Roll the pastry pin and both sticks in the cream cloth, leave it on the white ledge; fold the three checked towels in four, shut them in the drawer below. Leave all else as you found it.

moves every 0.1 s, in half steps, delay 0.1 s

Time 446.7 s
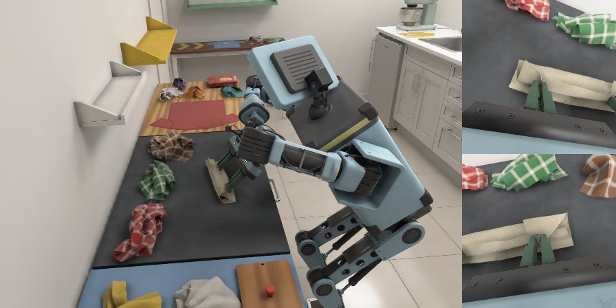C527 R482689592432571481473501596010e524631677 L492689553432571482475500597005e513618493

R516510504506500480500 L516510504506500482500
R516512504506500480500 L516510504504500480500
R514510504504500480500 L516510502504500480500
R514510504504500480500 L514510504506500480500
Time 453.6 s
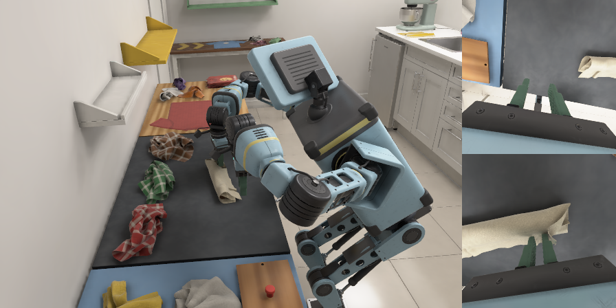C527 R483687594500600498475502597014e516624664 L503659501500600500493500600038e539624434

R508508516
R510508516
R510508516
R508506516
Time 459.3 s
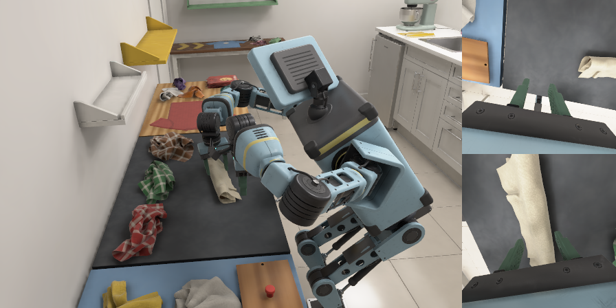C527 R480684571512599503404512475062e504628639 L503659501500600500493500600038e539624434

hold
hold
hold
R500502500
R500506500
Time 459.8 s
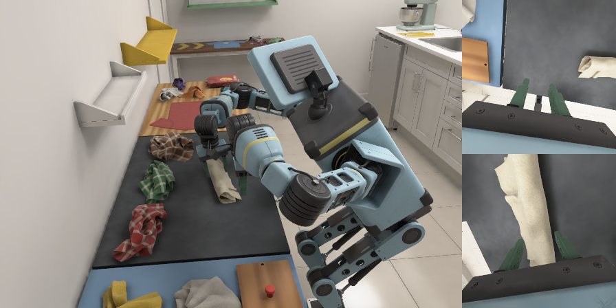C527 R480685571513599503404514476062e504628639 L503659501500600500493500600038e539624434

R500512500500498500497
R500512500
R500512500
R500510500
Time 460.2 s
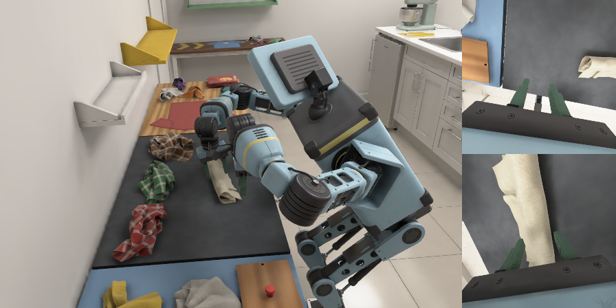C527 R480687571513599503404514475059e504630639 L503659501500600500493500600038e539624434

R500510502
R500512502
R500512500
R500510500
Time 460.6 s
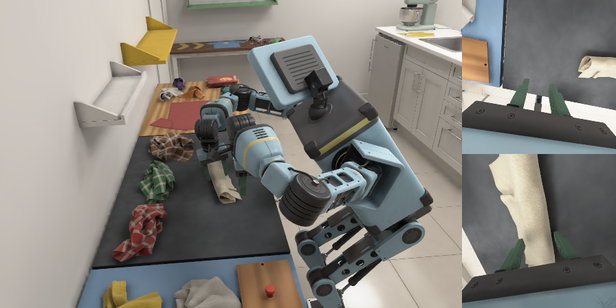C527 R480690571513599503404514475059e503631639 L503659501500600500493500600038e539624434

R500512500
R500512500
R500508500e500500500
Re500496498
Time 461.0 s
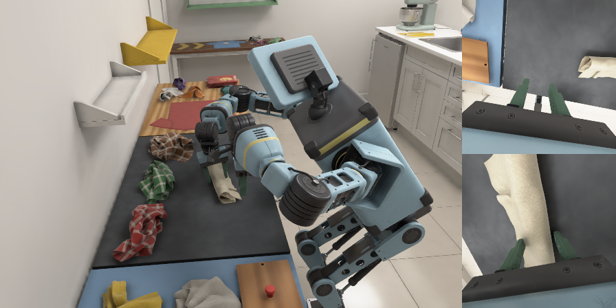C527 R480692571513599503404514475059e503632639 L503659501500600500493500600038e539624434

hold
hold
R500500500500500500496
hold
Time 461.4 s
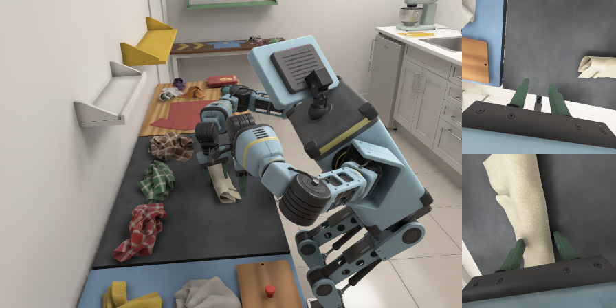C527 R480692571513599503404514475059e503632639 L503659501500600500493500600038e539623434

R500500500500500500495
hold
R500500500500500500496
hold
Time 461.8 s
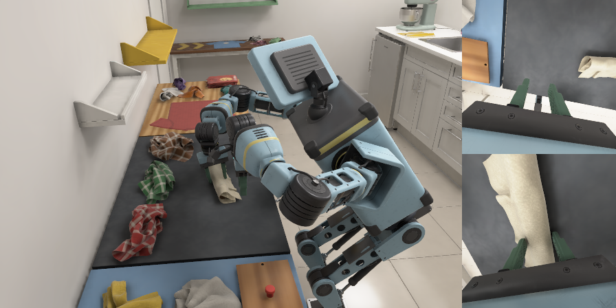C527 R480692571513599503404514475048e503632639 L503659501500600500493500600038e539623434

R500500500500500500497
hold
R500500500500500500496
hold
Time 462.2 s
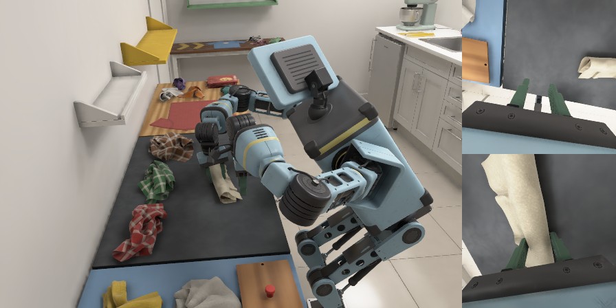C527 R480692571513599503404514475041e503632639 L503659501500600500493500600038e539623434

R500500500500500500497
hold
R500500500500500500496
hold
R500500500500500500496
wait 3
R500496500500500500504
R500492500
R500488500
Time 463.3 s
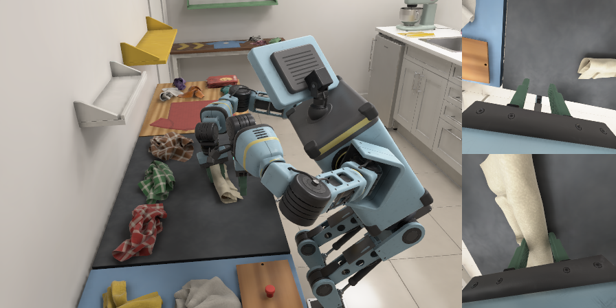C527 R480691571513599503404514475039e503631639 L503659501500600500493500600038e539623434

R500484500
R500482500498500502500
R500478500498502504500
R498472500498502506500
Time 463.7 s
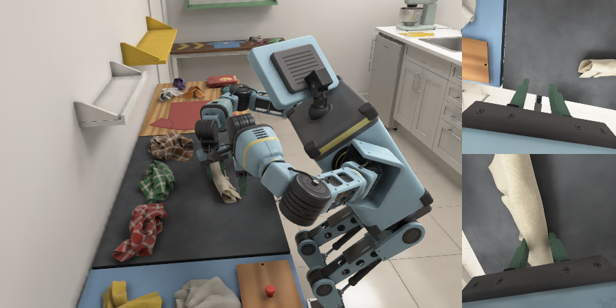C527 R480688571512599503404513475039e504630640 L503659501500600500493500600038e539623434

R498468500498502508500
R498466502500502508500e508474506
R498466502500502506500e508476506
R498466502498504506500e506480504
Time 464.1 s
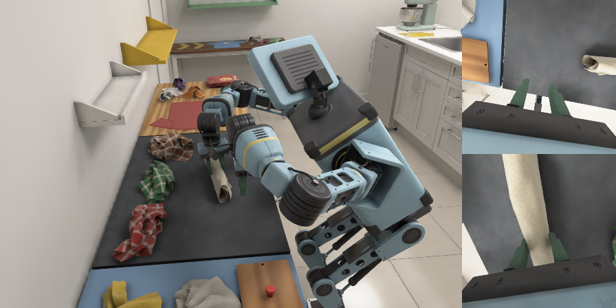C527 R480682571507600502403507476039e505625641 L503659501500600500493500600038e539624434

R498468502498504508500e508480508
R498474502498502508500
R498480502498502506500
R498488500
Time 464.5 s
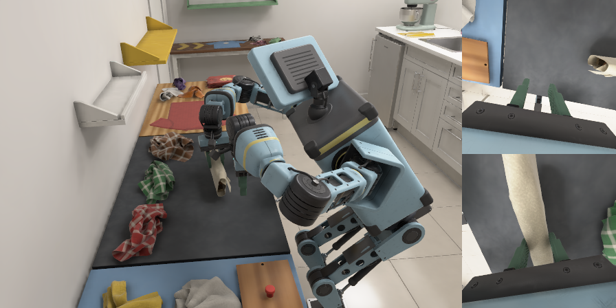C527 R479676572501600500402501479039e507622643 L503659501500600500493500600038e539624434

R500496500500500502500
hold
hold
hold
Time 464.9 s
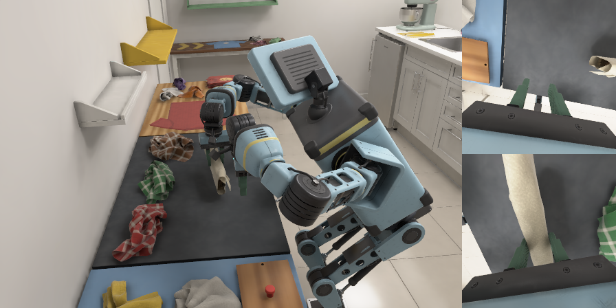C527 R479675572500600500402500479039e507622643 L503659501500600500493500600038e539623434

hold
hold
hold
hold
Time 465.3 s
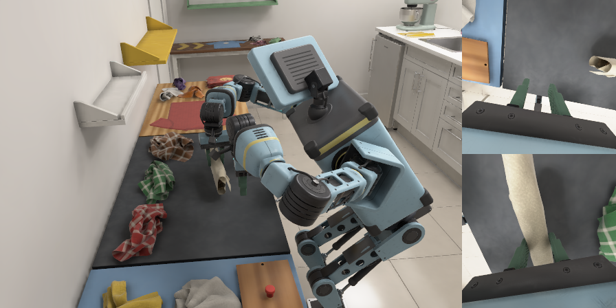C527 R479675572500600500402500479039e507622643 L503659501500600500493500600038e539623434

hold
hold
hold
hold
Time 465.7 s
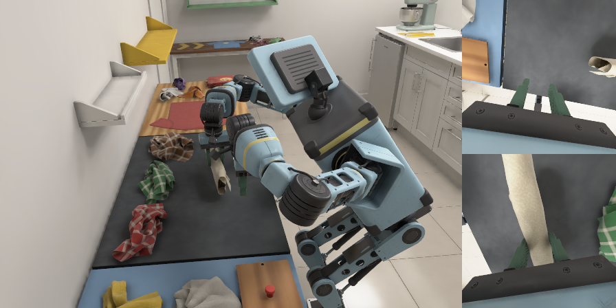C527 R479675572500600500402500479039e507622643 L503659501500600500493500600038e539623434

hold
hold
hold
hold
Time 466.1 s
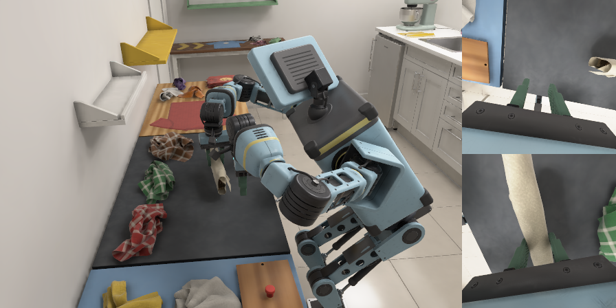C527 R479675572500600500402500479039e507622643 L503659501500600500493500600038e539623434

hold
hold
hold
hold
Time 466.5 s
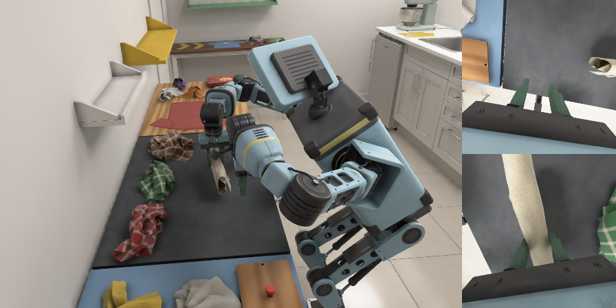C527 R479675572500600500402500479039e507622643 L503659501500600500493500600038e539623434

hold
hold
R500494498 L500496500
R500486498e496512500 L500488500e492508502
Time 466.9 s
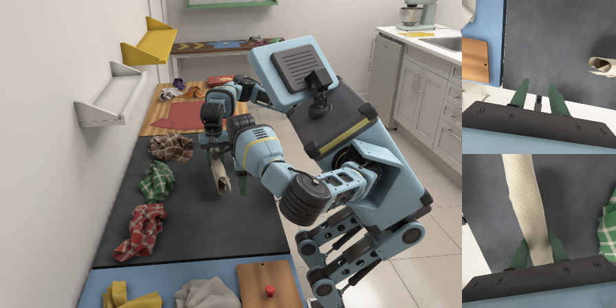C527 R479674571500600500402500479039e507621643 L503658501500600500493500600038e539623434

R502474500e494516500 L500476500500500502500e488508504
R500466502e496506500 L500468500e490498506
R500458500e498494496 L502460500e492486508
R500450498e500484494 L500450500e494478508
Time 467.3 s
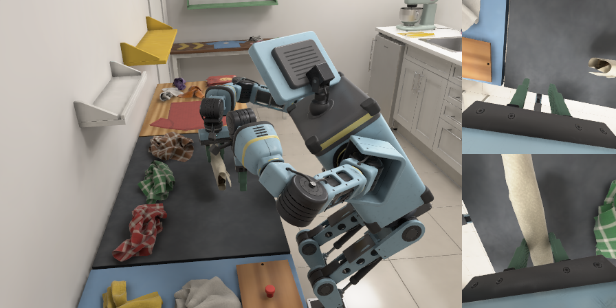C527 R479668572500600500402500479039e506623643 L503652501499600500493500600038e537623435

R500442498e500478492 L500442500e492474512
R500444500e502476494 L500446500e494472510
R500448500e502474494 L500452500e496470508
R500454500e502472496 L500456500e498470506
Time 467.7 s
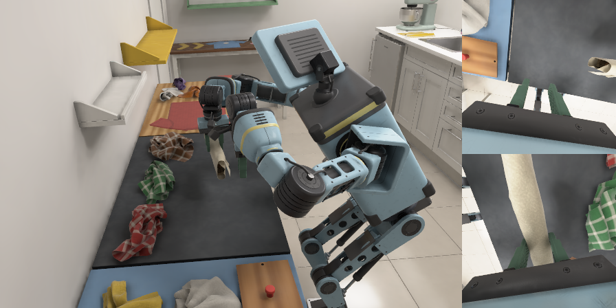C527 R479656572500600500402500479039e506617641 L503640501499600500493500600038e535617437

R502460500e504472496 L500460500e498470506
R502460500500500502500e504472496 L500460500e500470506
R500452500e504468494 L500454500e500464506
R500452500e506466494 L500454500500500502500e502464506
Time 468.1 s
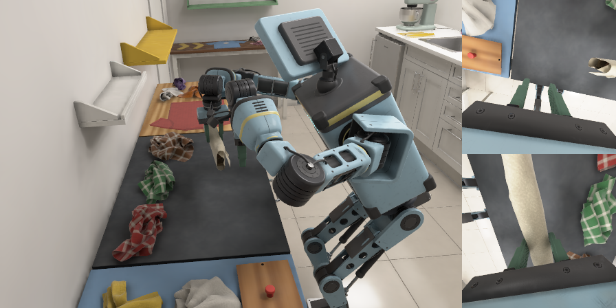C527 R479646572499600499402499479039e507611640 L503631501499600500493500600038e535609439

R500456500e506466494 L502458500e504462504
R502454500e506466492 L502456500e506458504
R502454500e508464492 L500454500e506456504
R500454500e508462492 L500454500e508454504
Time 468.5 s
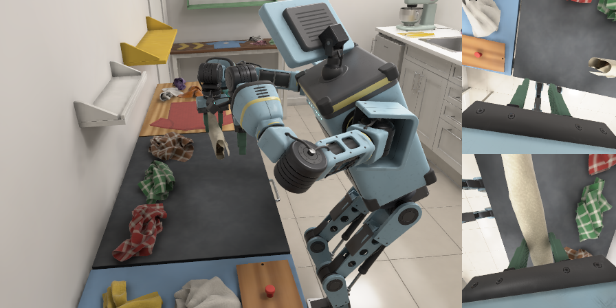C527 R479636572499600499402499479039e509603639 L504620501499600500493500600038e536600440

R500458500e508466492 L500458500e508458504
R502462498e508472490 L500464500e508464504
R500466500e510474490 L500466500e510466504
R500472500e514476490 L500472500e512466504
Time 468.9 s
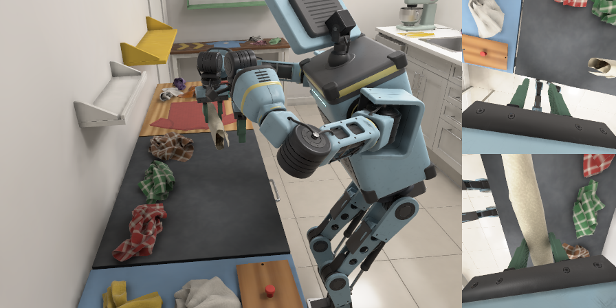C527 R479627571499600499402499479039e511597637 L504611501499600500493500600038e538592441

R500482500500500498500e514482490 L500484500500500498500e514470502
R500496500e508500490 L498496500
R500506500500500498500e500512494 L498504498
hold
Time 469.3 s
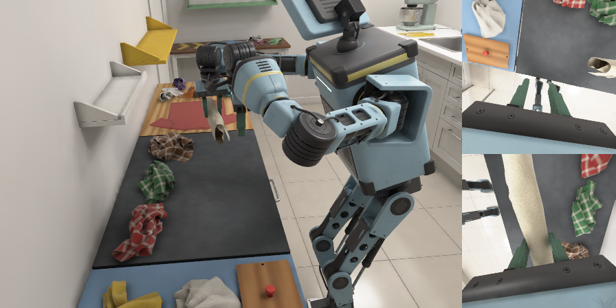C527 R479625571500600500402500479039e513596635 L503609501500600500493500600038e540588441

L500496500500500500500
hold
hold
hold
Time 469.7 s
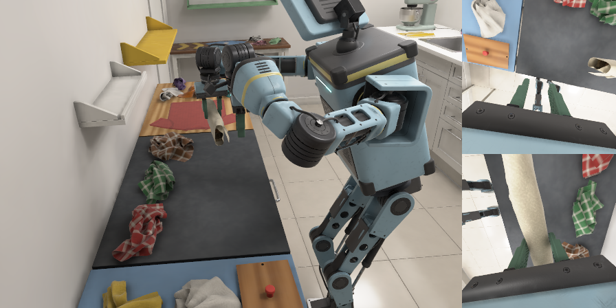C527 R479625572500600499402500479039e512596635 L503609501500600500493500600038e540588441

hold
hold
hold
hold
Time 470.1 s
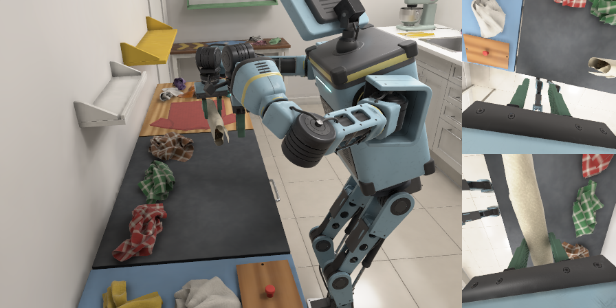C527 R479625572500600499402500479039e512596635 L503609501500600500493500600038e540588441

hold
hold
R496486504500502508500e502482512
R492472508500502518500e505464524
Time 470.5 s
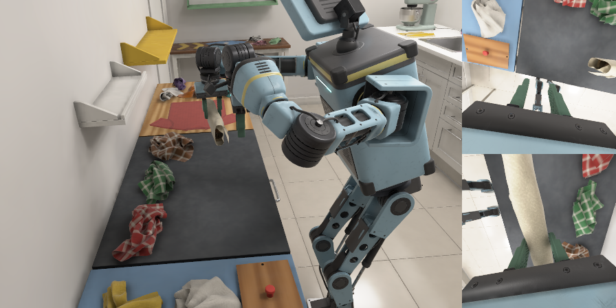C527 R479625572500600499402499479039e513595636 L503609501500600500493500600038e540588441

R492460510497502522500e507454526
R490454514498504520500e511448528
R488450516498504520500e513446528
R486446518498502520500e513448524
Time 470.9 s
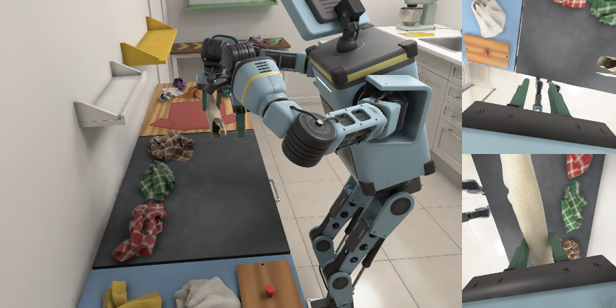C527 R477616574484599499403484482039e515584643 L503609501500600500493500600038e540588441

R486446518498502520500e513460524
R486446518498504520500
R484450518499504522500
R482450520497504522504
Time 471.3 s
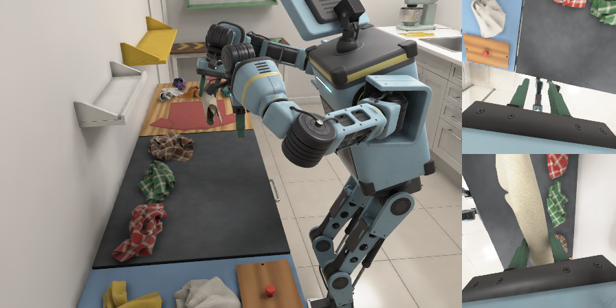C527 R473605578469595498406469484039e518577647 L503609501500600500493500600038e540588441

R480452519498502520500
R475450521498502520500
R471452521496504520500
R469452521496504520500
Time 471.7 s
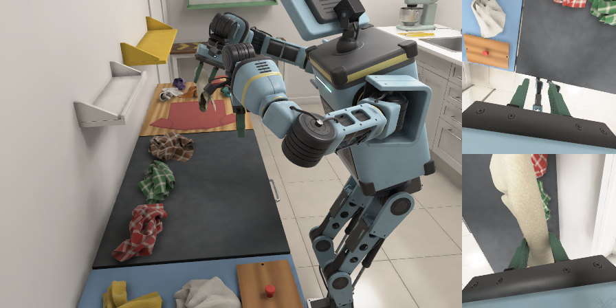C527 R468594583454589497412454487038e520573651 L503609501500600500493500600038e540588441

R467452523496504520500
R469454521496504520500
R472458519497504522500
R474464517497502522500
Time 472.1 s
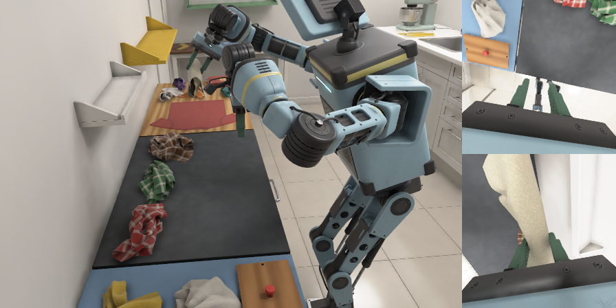C527 R461584588441581495420441492038e522571654 L503609501500600500493500600038e540588441

R478472513498502520500e512492518
R482478510496504518500
R492486504498502512500
hold
